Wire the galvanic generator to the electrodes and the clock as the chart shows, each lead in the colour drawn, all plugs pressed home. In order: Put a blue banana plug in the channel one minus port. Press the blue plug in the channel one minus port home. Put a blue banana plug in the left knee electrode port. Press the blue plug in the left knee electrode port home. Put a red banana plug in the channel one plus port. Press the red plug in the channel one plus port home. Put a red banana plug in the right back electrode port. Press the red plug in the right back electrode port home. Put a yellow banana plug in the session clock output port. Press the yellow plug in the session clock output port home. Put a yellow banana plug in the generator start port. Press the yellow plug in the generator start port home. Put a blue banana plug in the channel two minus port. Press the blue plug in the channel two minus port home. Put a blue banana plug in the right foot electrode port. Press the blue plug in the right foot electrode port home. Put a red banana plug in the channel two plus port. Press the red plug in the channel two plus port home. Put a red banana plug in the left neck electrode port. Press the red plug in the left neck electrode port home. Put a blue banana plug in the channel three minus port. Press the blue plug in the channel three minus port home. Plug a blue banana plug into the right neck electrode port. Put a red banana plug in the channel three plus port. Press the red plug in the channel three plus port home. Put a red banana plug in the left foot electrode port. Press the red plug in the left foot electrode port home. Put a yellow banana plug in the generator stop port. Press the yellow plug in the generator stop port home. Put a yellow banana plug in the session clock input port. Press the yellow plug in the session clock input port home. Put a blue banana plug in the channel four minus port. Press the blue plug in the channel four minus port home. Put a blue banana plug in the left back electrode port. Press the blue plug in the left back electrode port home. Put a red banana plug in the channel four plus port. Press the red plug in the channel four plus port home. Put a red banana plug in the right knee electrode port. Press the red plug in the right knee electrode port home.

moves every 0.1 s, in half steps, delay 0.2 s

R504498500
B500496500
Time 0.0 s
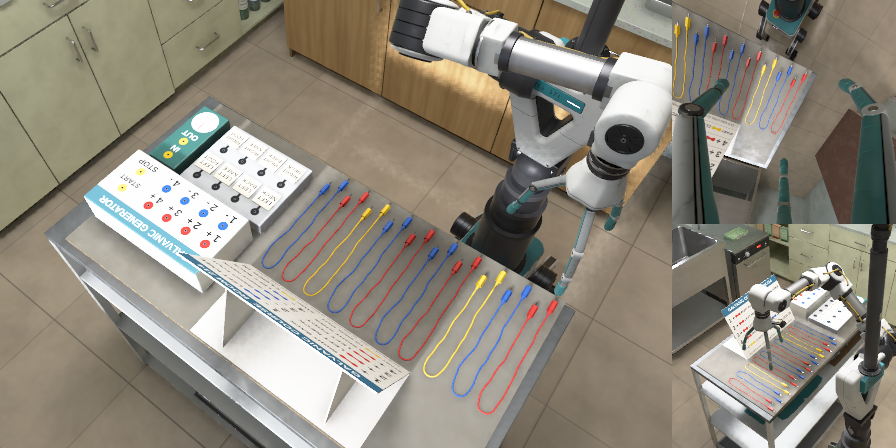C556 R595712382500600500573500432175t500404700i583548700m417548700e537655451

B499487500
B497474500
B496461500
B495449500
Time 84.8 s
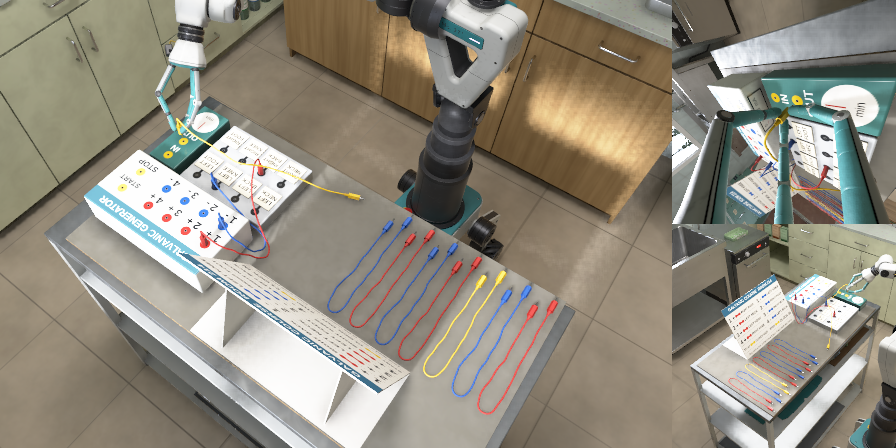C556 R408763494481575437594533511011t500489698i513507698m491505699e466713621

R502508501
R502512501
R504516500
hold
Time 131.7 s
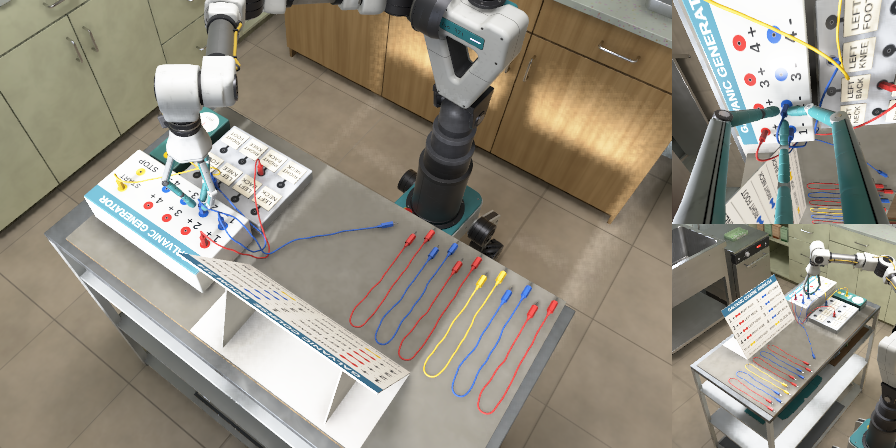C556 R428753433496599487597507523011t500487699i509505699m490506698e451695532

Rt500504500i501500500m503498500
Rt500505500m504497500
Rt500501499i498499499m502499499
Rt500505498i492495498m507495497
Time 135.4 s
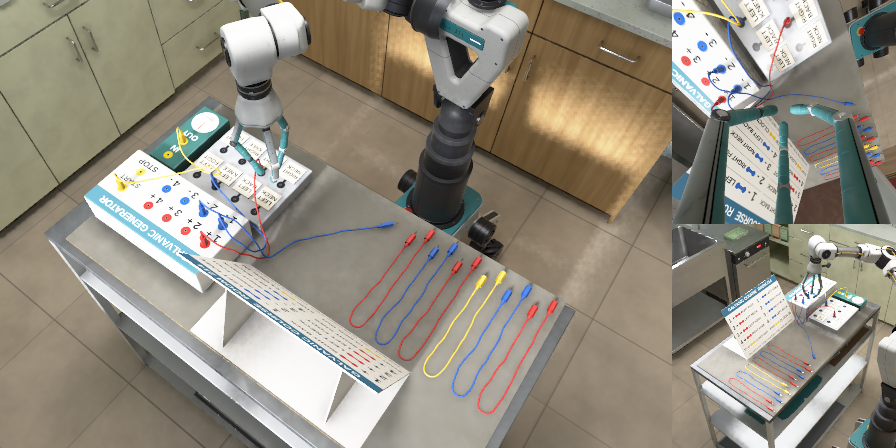C556 R470729435505600492598494483023t500482700i516509700m484508700e457679529

R631506507506530490500
R631504507506530490500
R631506505508530490500
R630512504509530488500e524484467
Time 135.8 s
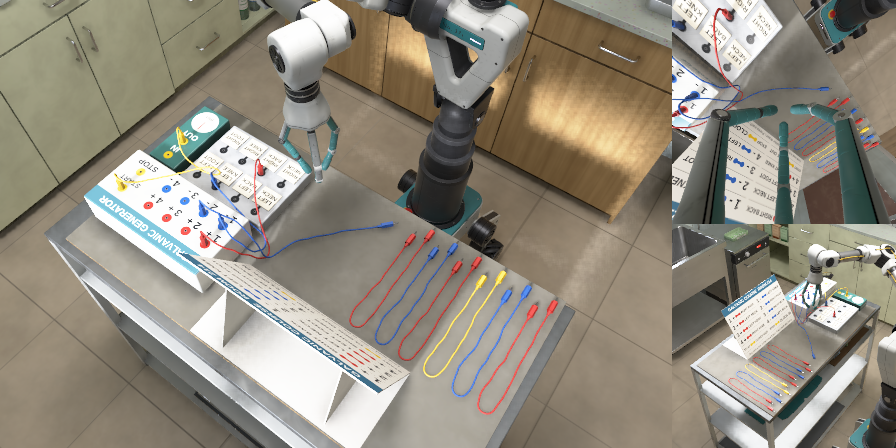C556 R493730436510599495593489465023t500482700i516509700m484508700e460675526

R623528504508528490500e523486468
R614548505508528490500
R590578506510530491500
R564602502511530489500
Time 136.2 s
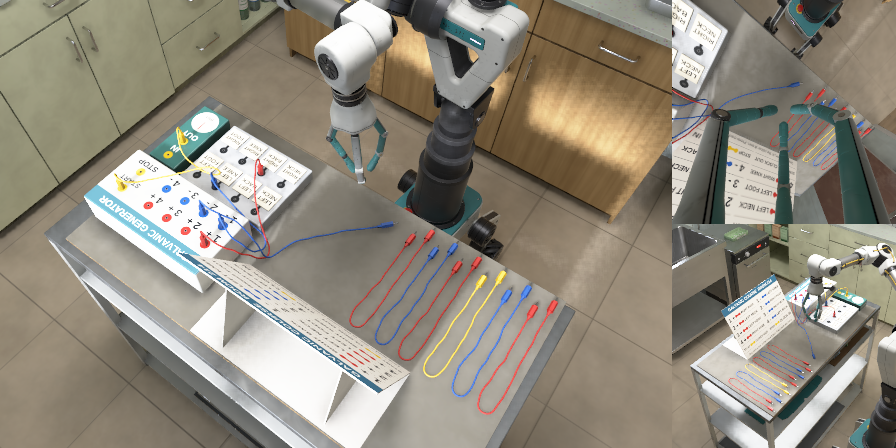C556 R516733437515599497584486448023t500482700i516509700m484508700e464671520

R534620501510530491500e486550481
R515626500508528490500e482556486
R504626500509528493500e482554491
R502622501509528493500e483558489
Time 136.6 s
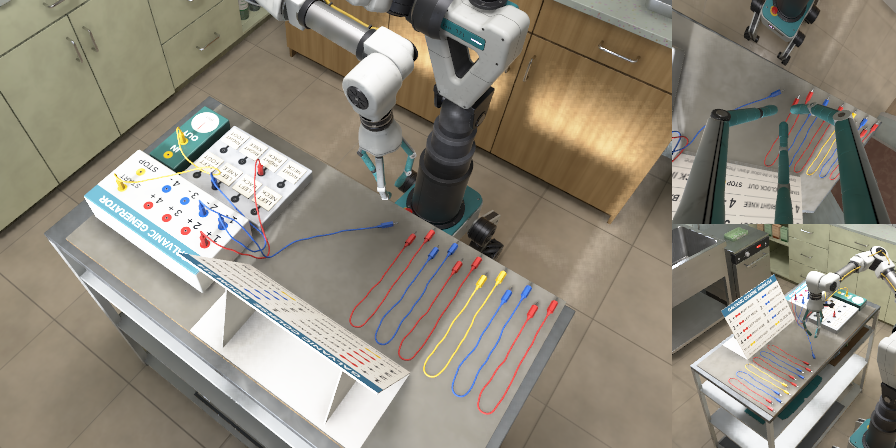C556 R529749437520598500573485433023t500482700i516509700m484508700e465676514

R502610501509524495500e485554490
R502592501506516496500e488548491
R502556501503510497500
hold
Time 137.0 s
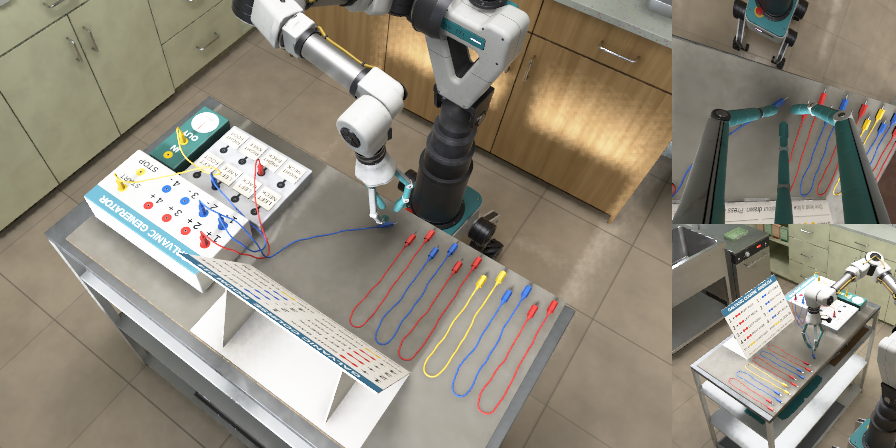C556 R529771438524597502560487421023t500482700i516509700m484508700e463685512

hold
R502500501
hold
hold
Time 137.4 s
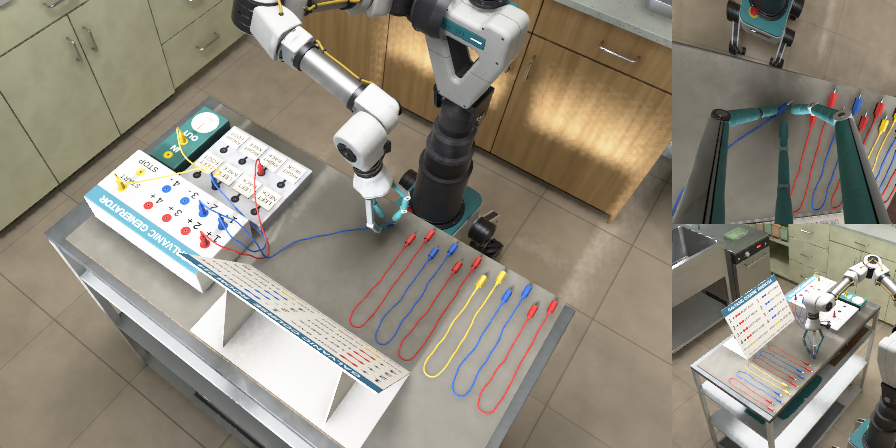C556 R529778438526597503556487418023t500482700i516509700m484508700e462689511

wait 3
R502510501499486502500
R501522503499476502500
R503526503500478500500
R504520501500488500500
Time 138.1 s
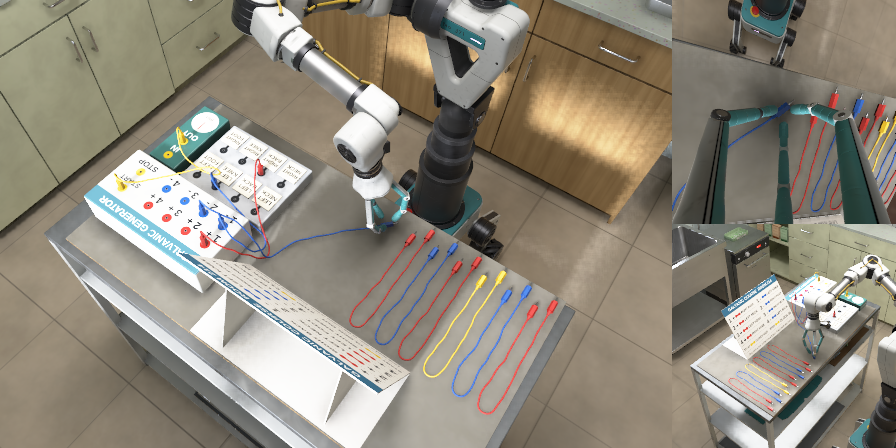C556 R529779438525597503560487421023t500482700i516509700m484508700e462689511

R507512503
R512506503
hold
R508504501i499500500
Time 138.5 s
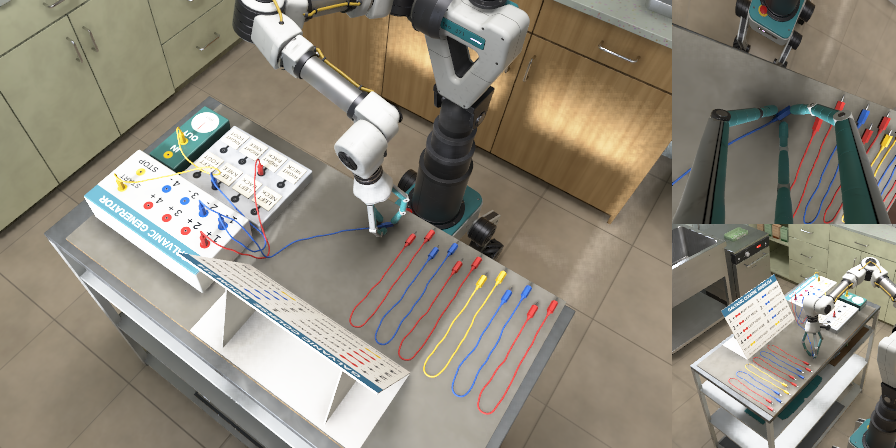C556 R530782438525597505566487426023t500482700i515509700m484508700e462692509

hold
Rt500503500i499500500m504499500
Rt500505500m506497499
Rt500505500
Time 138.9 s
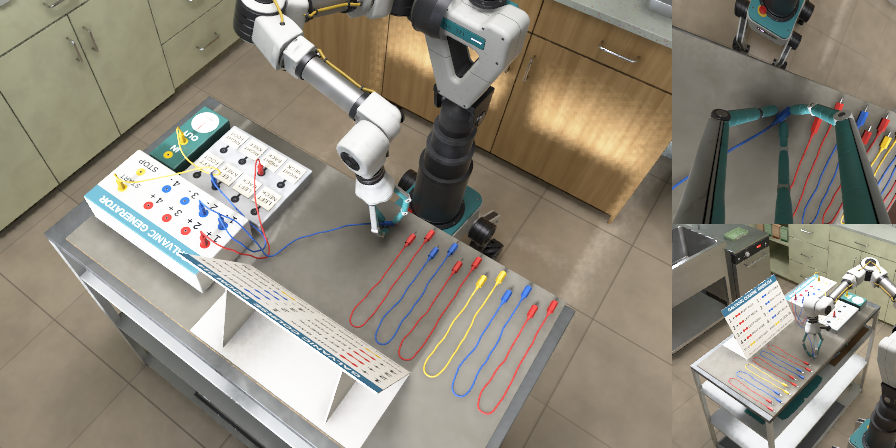C556 R530783438525597505566487426022t500482700i515508699m485508700e462693509

Rt500505500m505497500
Rt500502499i498499499m502499499
Rt500502499i496498499m504498498
hold
Ri497499500m503498499
hold
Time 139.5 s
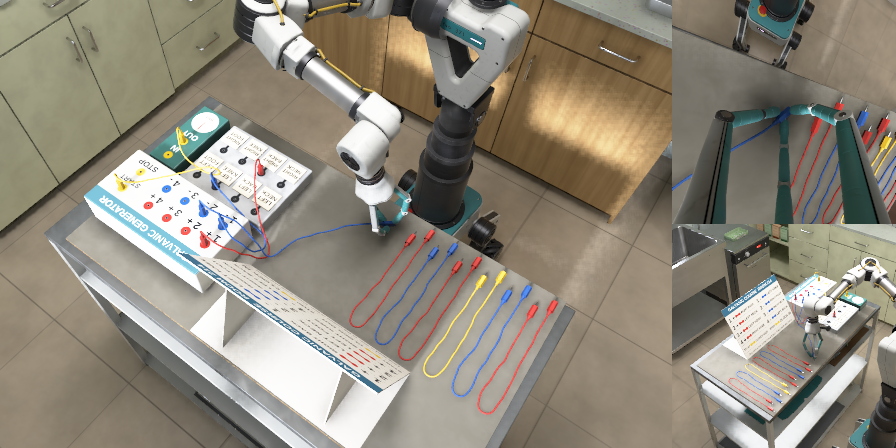C556 R530783438525597505566487426016t500487699i515508699m490506699e462693509

hold
R502482501t500507497i491495497m509494496
R502462501501500503500
R504436500500502506500i490495497m510494496
R506416500501504513500t500507498i491495497m511493496
R508396501501506520500t500509497i489494496m512493495e531420497
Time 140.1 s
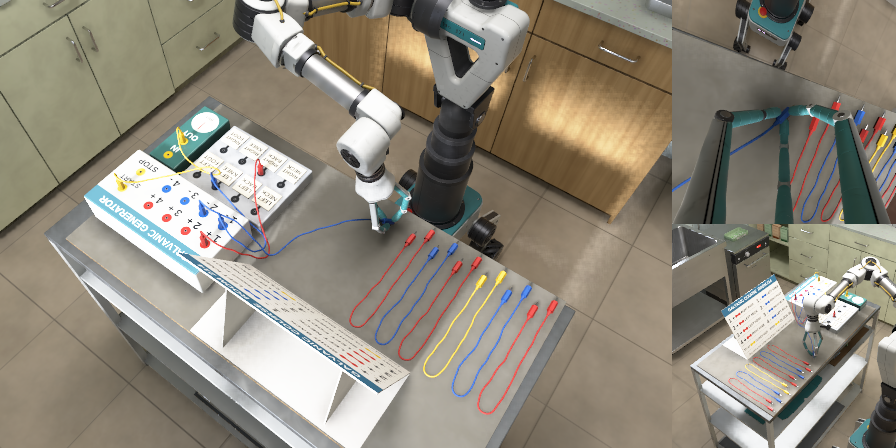C556 R530778438524597505566488425013t500488698i513507698m490506699e463690509

R508380501502506522500t500510497i488493496m513492495e540410497
R503370503501506524500t500511497i487493495m514491494e543404504
R490370509503506525500t500511496i485492494m515490493e541412512
R468380520503506525500t500512496i484491494m517489493e526426527
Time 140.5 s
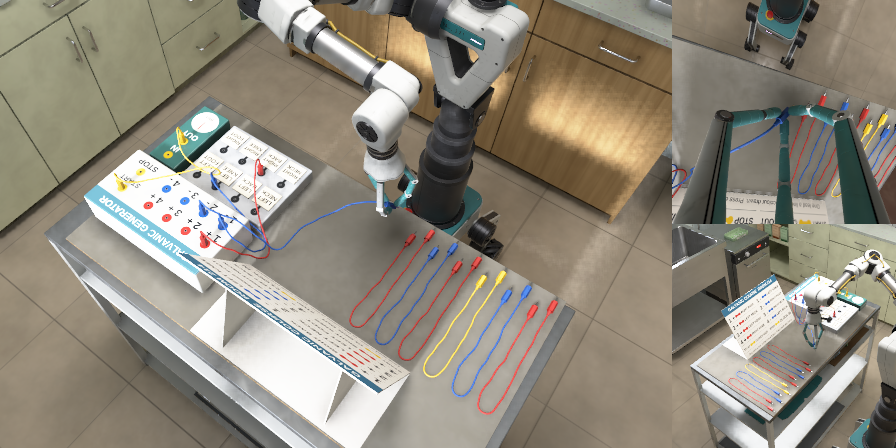C556 R530761439514599505564495423012t500489698i513507699m491506699e467679509

R445398534503506525500t500513495i482490493m518488492e511440543
R419426545501508524500t500514495i481489492m519487491e492456559
R403454554501508524500e480470567
R394476557501508524500e473484569
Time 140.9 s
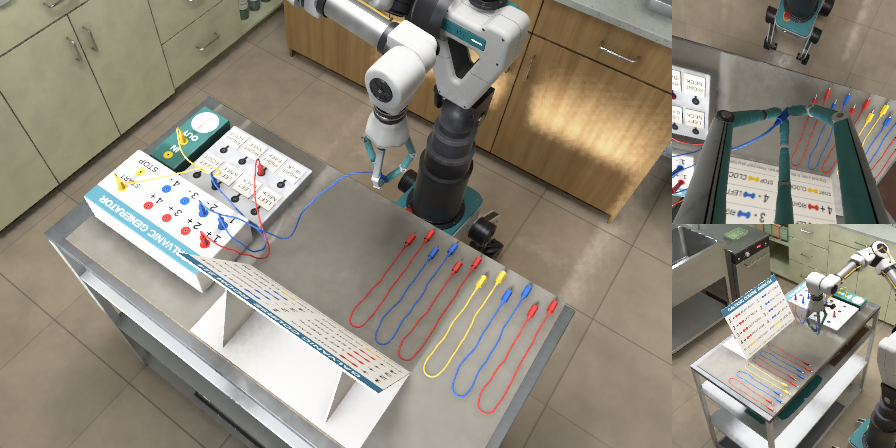C556 R521740444498600506561506421011t500490698i512507699m491506698e472663516

R392486560501506524500e471490572
R392492560500506526500e471496572
R392492560500506526500i480489491e472500571
R392494560500508526500e471504572
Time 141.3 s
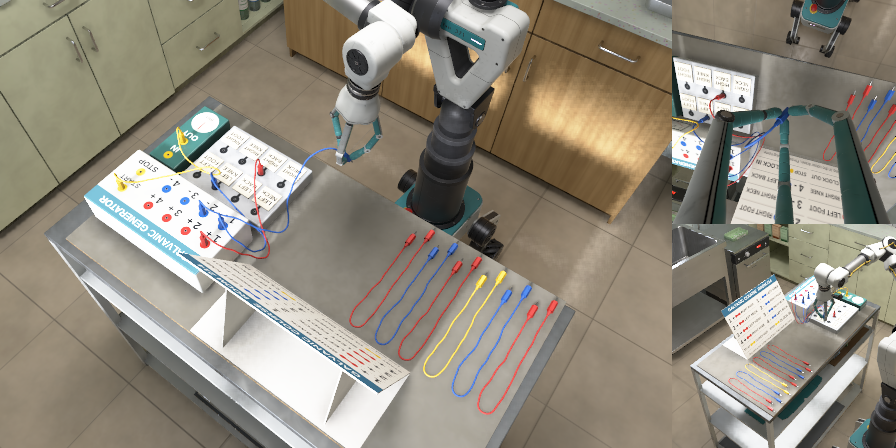C556 R503737453486599506556513418011t500490698i512507699m491506698e468661526

R391492558500508526500e473506573
R392494560500508526500e472512575
R392492560499506525500e474516576
R392494560499506525500e476518577
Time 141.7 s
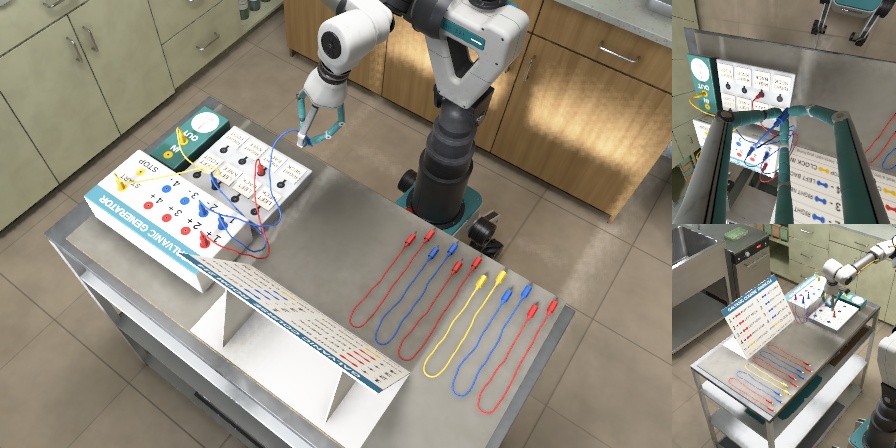C556 R482736463472596507550521416011t500490698i512507699m491506698e463661539

R392494560499506525500e478520577
R392494560499506525500
R393496559498506527500
R393506559498506527500
